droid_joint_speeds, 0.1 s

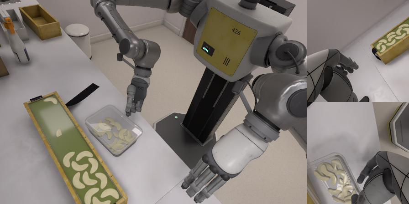R joints 81 49 -78 115 -117 60 52, 583 -6 67, 74 59 -34, -27 -21 -94, 14, tips 16 30 122, 18 72 124, 7 47 80, -11 43 71. L joints 46 64 -18 128 62 -101 55, 595 319 208, 0 0 -100, -100 0 0, 104, tips 9 10 133, 25 -112 135, 7 -113 135, -11 -113 131. Torso joints 696. Camera 856 344 632, -51 -45 -74, -76 63 14

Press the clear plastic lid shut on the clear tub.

[0.01, -0.03, 0.00, -0.12, 0.05, -0.04, -0.09, 0.87, 0.000, 0.000, 0.000, 0.000, 0.000, 0.000, 0.000, 0.000, 0.000, 0.000, 0.000, 0.000, 0.00, 0.00, 0.00, 0.00, 0.00, 0.00, 0.00, 0.00, 0.000, 0.000, 0.000, 0.000, 0.000, 0.000, 0.000, 0.000, 0.000, 0.000, 0.000, 0.000, 0.000]
